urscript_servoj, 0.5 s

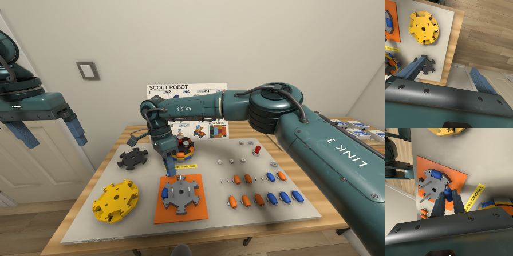R joints 104 -5 -107 67 -57 96 -53, 413 46 75, -31 -18 -93, 81 47 -36, 19. L joints 116 64 -88 104 -72 111 -136, 402 322 222, 0 0 -100, 0 100 0, 110. Torso joints 296. Base. Head -4 32. Camera 119 -6 426, 84 -6 -53, -7 -100 0
servoj([1.8153, -0.0829, -1.8727, 1.1764, -0.9901, 1.6679, -0.9205]) # right
rq_move(212) # right
servoj([2.0163, 1.1230, -1.5417, 1.8230, -1.2621, 1.9335, -2.3806]) # left
rq_move(0) # left
set_torso([0.296])
set_base([0.000, 0.000, 0.0000])
set_head([-0.0694, 0.5611])

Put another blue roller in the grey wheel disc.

servoj([1.8007, -0.0790, -1.8801, 1.1872, -1.0038, 1.6485, -0.9206]) # right
rq_move(231) # right
set_head([-0.0674, 0.5641])
